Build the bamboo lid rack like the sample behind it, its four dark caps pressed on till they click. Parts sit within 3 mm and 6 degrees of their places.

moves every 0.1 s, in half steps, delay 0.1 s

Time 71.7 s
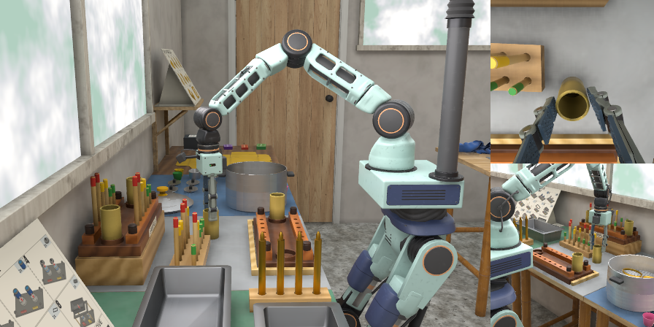C512 R476614610500600500471500596047e542495641

hold
hold
hold
R507460495
R517422485e535456500
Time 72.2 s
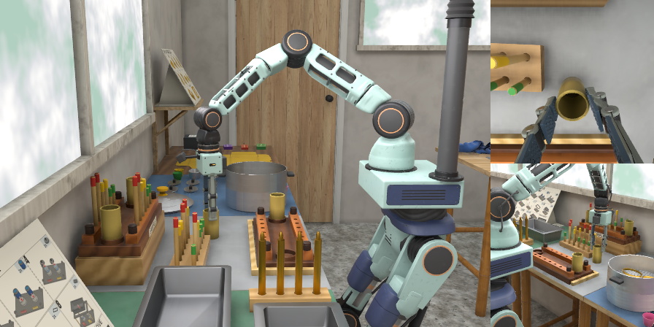C512 R476614611500600500471500596047e542495641

R542426458
R564458434
R574474421
R578474420
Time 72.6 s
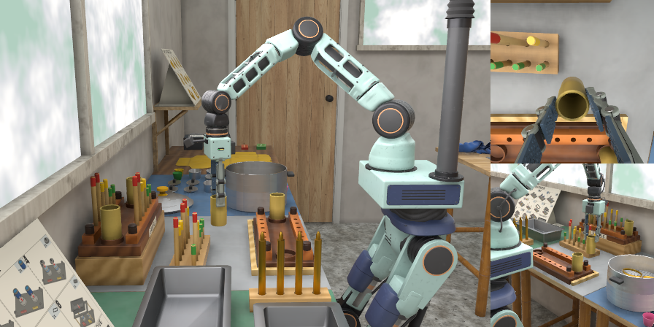C512 R487600600500600500471500596047e552481636

R578476422
R578476422e532464467
R576476422e532468469
R576474422e532470465
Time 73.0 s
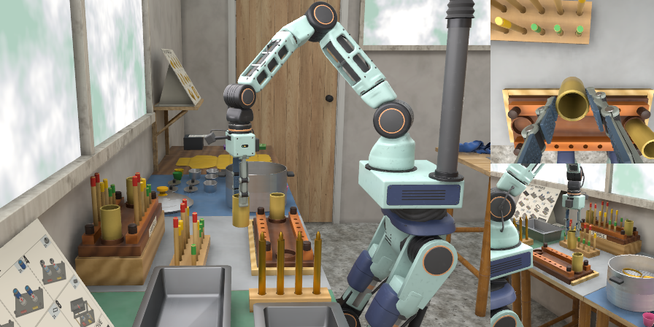C512 R501595585500600500471500596047e558475630

R576474422500500500500e533472463
R576476422
R576486422
R571504427
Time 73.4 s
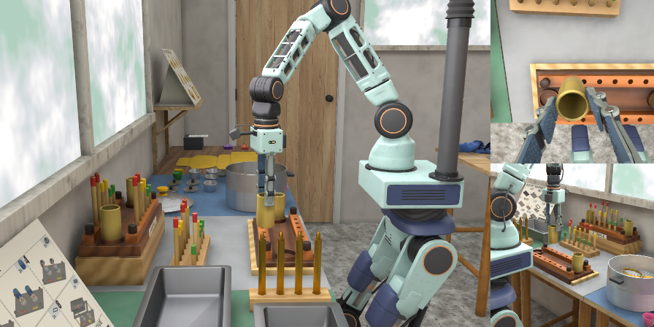C512 R518590568499600501471499596047e565468621

R552546446
R529578470
R512560488
R505520497
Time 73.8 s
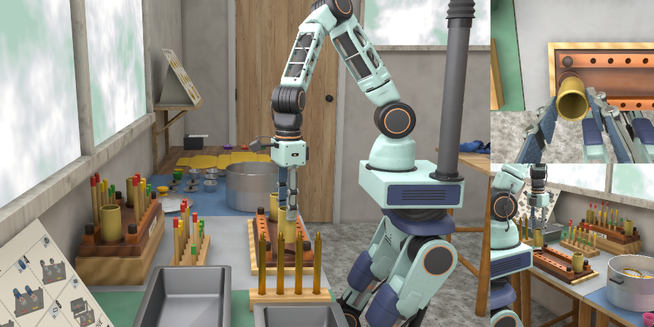C512 R530598556500600501471499596047e562470612

hold
hold
hold
hold
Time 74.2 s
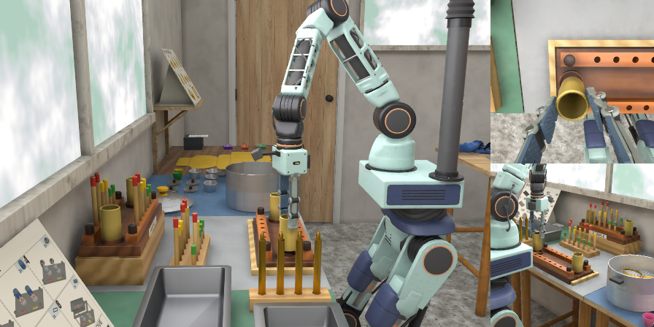C512 R531601555500600500471500596047e561471612

R494508497
R491516494
R492520497
R498516500
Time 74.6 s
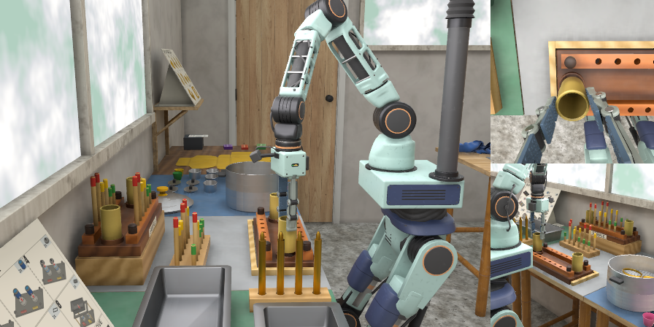C512 R529603554500600500471500596047e559472611

R500510500
hold
hold
hold
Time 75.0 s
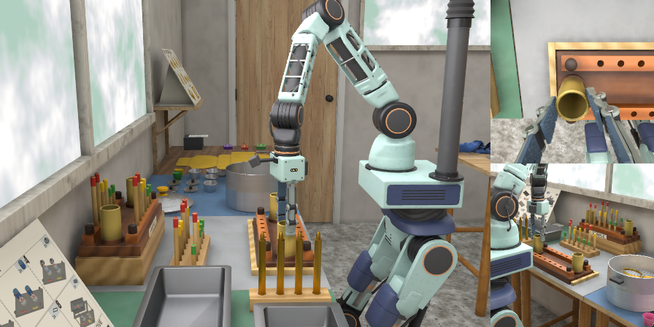C512 R529605554500600500471500596047e558473610

hold
R502502502
R502508502
R500514500
R500512500
R500504500
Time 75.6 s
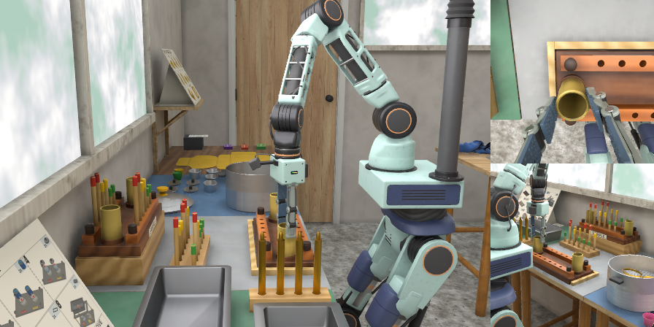C512 R529607554500600500471500596047e557474610

hold
hold
R500502500500500500515
hold
hold
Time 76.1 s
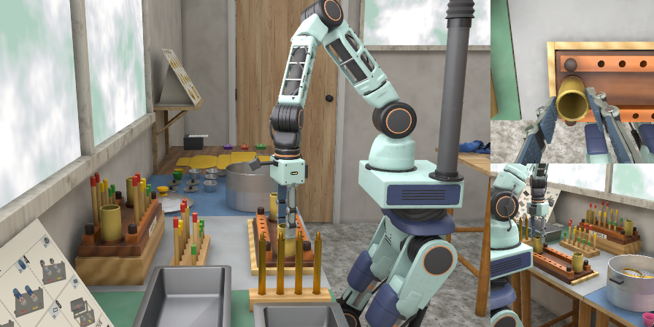C512 R529607555500600500471500596053e557474609

hold
hold
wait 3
R500456500e521484520
R496416499500498500491
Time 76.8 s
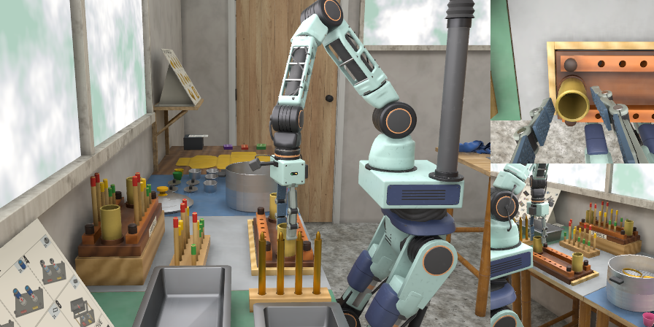C512 R529607555500600500471500596062e557474609

R472412497500492500500
R442434492500486498479
R417454490500480498500
R404468490500474500484
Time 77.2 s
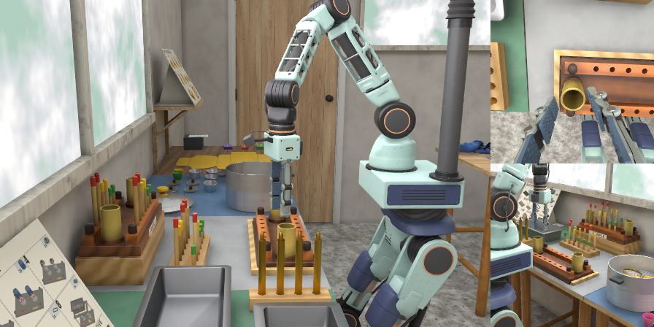C512 R523591554499600500466500594044e562470615

R400474489500474500500
R398476489500474500500e443548502
R400476489500474500500
R400476489500474500500
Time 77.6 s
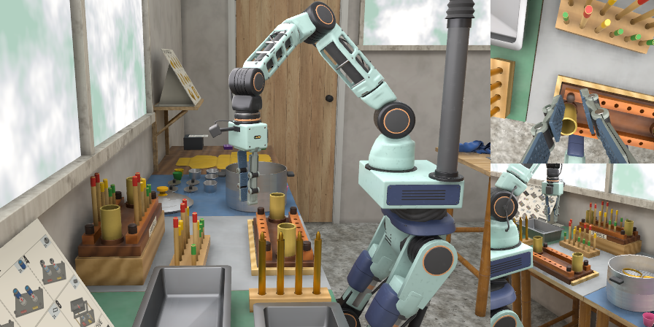C512 R502584552500600500448500586028e551479615

R400476489500474502500
R402482490500474502500
R414508492500478502500
R435534491500484502500
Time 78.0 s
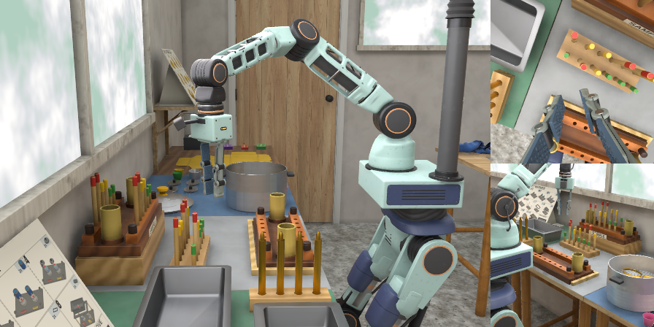C512 R478579550501600500431501573028e538494609

R463530494499490504500
hold
hold
R500498500
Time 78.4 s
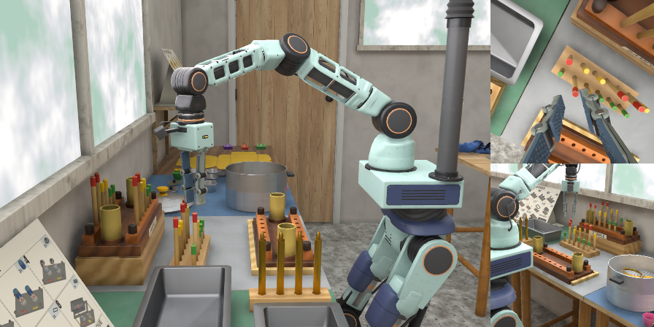C512 R471584549501600500427500568028e535499607

hold
hold
R495522505
R492544509e486522508
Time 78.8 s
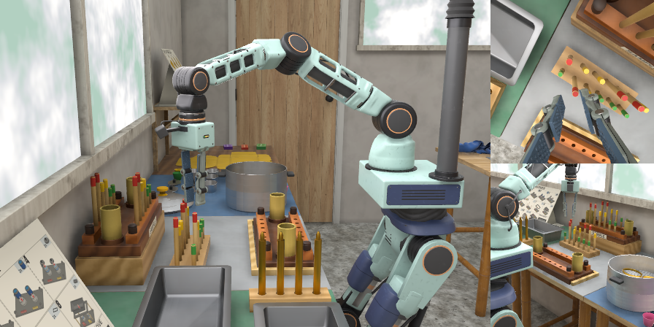C512 R471584549500600500427500568028e535498607

R495554507
R500546502
R500526500
R500510498
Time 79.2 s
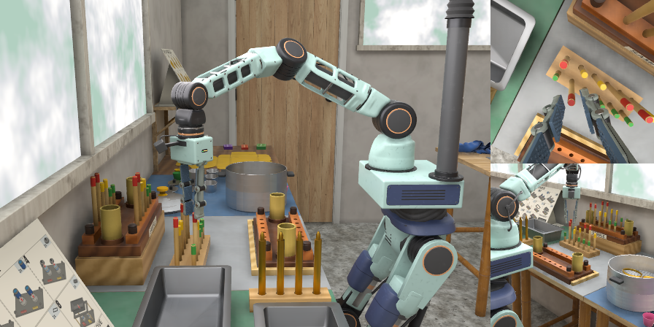C512 R470594550500600500427500568028e533503608

hold
R500500500500500500472
R500498500
hold
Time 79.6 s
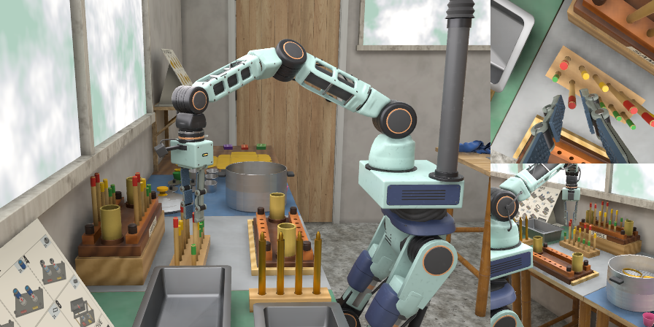C512 R470595550500600500427500568023e533503608

hold
hold
hold
hold
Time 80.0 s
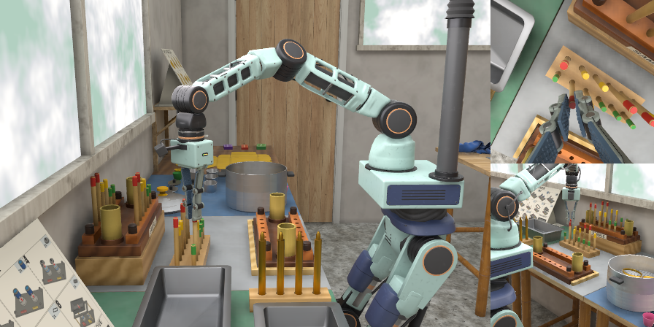C512 R470595550500600500427500568011e533503608

hold
R500470500
R502440500
R519422505500494500500
R543424511500488498500
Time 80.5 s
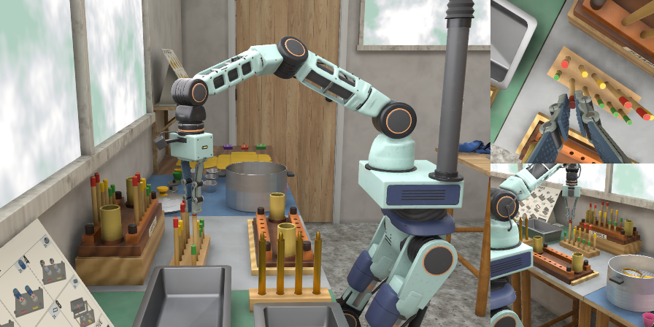C512 R470589550500600500427500568011e534500608

R572440520500478498500e541438545
R595460524500470498500e549436557
R603474528500468498500
R605476526500468498500
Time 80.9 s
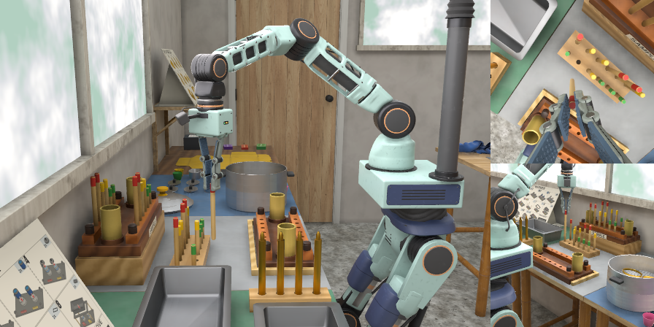C512 R485576553499600500417499556011e543487617

R605474526500466498500
R607474526501466496500e568450542
R605474526501468496500e568456540
R605474526499468496500e577456535
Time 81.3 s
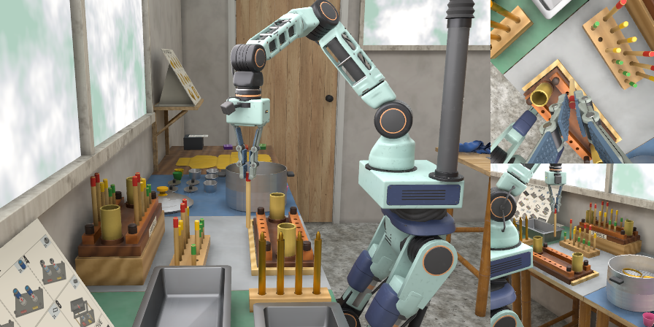C512 R507570559499600500406499534011e559473626

R607472526498466498500e584456532
R603478526500466498500e580466530
R593504524501470496500
R580534520501474496500
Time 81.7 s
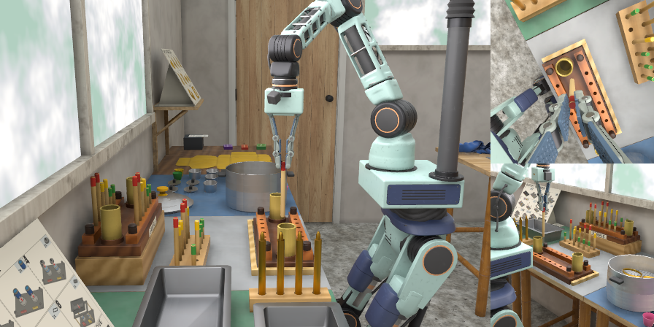C512 R530565565499600500400499510011e577464633

R549568512500484498500
R521588506
R506562499
hold
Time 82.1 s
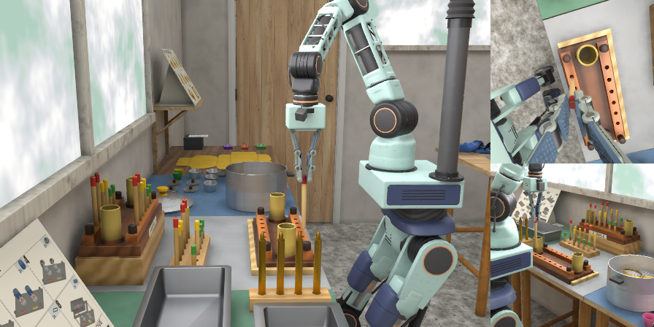C512 R542578568500600500400500497011e579464634

hold
hold
hold
hold
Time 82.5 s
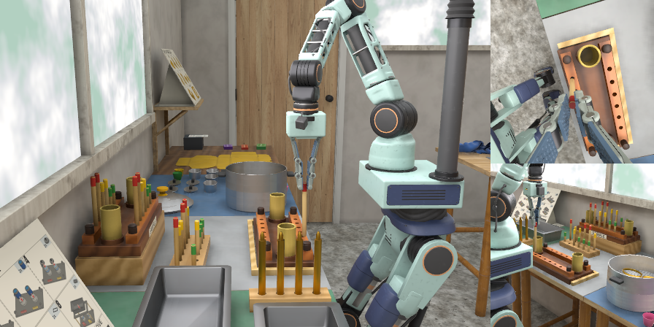C512 R542580567500600500400500497011e577464633

R500510500
R498522500
R498530500
R500534500
